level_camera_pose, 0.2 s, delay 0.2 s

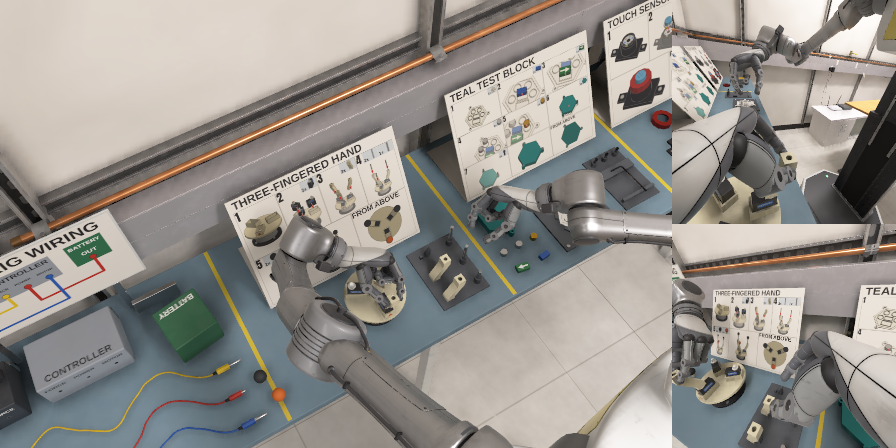R 254 1213 716, -52 77 -37, -58 0 82, 17, tips 15 27 134, 16 74 135, 7 47 80, -11 43 71. L 55 1246 573, 37 73 -58, -89 10 -44, 4, tips 17 -38 133, 18 -67 135, 7 -48 68, -11 -47 60. Camera 1407, -4 85 52, 100 5 0
R563803429448577463442500582017t500500500i500500500m500500500r500500500 L514812393537573442411510456004t500500500i500500500m500500500r500500500

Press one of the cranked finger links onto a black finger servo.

R564803429448577463442500581017 L513814394537573442411511456000t502462480i508544473
